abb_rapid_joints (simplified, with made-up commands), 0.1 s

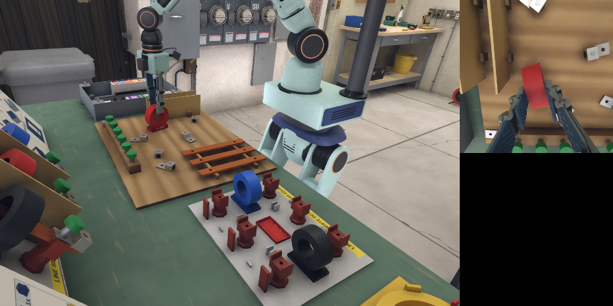R joints 28 33 -5 104 4 43 -48, 447 -258 97, 0 0 -100, -23 97 0, 30. Torso joints 412. Base. Camera 816 727 491, -50 -72 -48, -83 55 5
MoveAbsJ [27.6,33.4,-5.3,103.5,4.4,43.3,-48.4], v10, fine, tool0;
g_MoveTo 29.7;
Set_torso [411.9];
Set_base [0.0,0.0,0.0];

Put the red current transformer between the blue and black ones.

MoveAbsJ [27.4,32.2,-5.5,103.7,4.2,44.2,-48.2], v50, fine, tool0;
g_MoveTo 0.0;
Set_base [-0.1,0.0,0.0];
